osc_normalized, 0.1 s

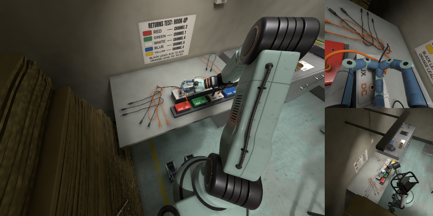R 461 -78 964, 41 78 -46, 90 -42 9, 0, tips 0 -9 132, 5 4 132, -5 4 132. Base. Camera 37 190 1503, 51 -17 -85, -31 -95 0

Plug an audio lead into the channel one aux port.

[0.000, 0.000, 0.000, 0.000, 0.000, 0.000, 0.72, 0.000, 0.000, 0.000, 0.000, 0.000, 0.000, 0.000, 0.000, 0.000, 0.000, 0.000, 0.000]
